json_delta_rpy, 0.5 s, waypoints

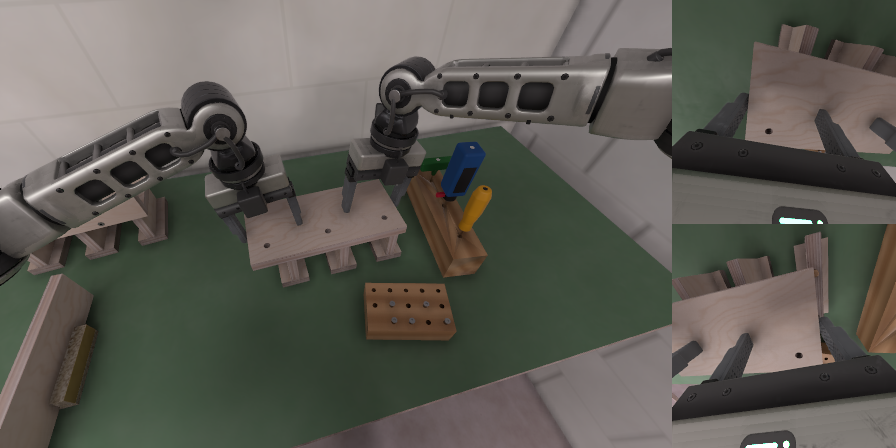R 488 -62 157, -4 14 -99, 29 -94 -15, 87. L 431 116 155, 4 -13 -99, 30 -94 14, 87. Base. Head 0 50. Camera 117 0 535, 64 1 -77, 1 -100 0

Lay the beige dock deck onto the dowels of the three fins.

{"right": {"position": {"x": 35.9, "y": -16.1, "z": -10.4}, "rotation": {"roll": 1.7, "pitch": 0.1, "yaw": 0.3}, "grip": 0.77}, "left": {"position": {"x": 40.0, "y": -31.3, "z": -9.5}, "rotation": {"roll": -2.0, "pitch": -1.1, "yaw": 0.0}, "grip": 0.77}, "base": {"forward": -0.1, "left": 0.0, "turn_left": 0.0}, "head": {"pan": 0.1, "tilt": 0.0}}
